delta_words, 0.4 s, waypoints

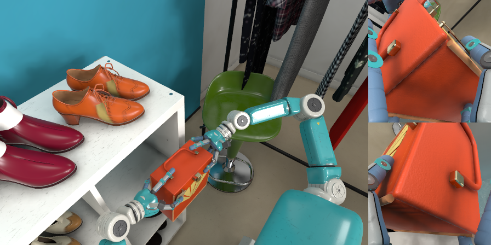R 30 743 489, -76 36 -54, -60 -9 79, 101, tips 0 -61 124, 93 0 111, 0 53 124, -93 0 111. L -65 738 364, 62 38 69, 74 0 -67, 104, tips 0 56 124, 84 0 118, 0 -61 125, -83 0 119. Camera 898, -1 75 66, 100 1 0

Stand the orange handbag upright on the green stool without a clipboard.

R near 1 tipaway 0 close 25t500538495i492500506m500458490r508500506 L up 1 tipaway 0 close 19t500471498i501500500m500540499r498500499
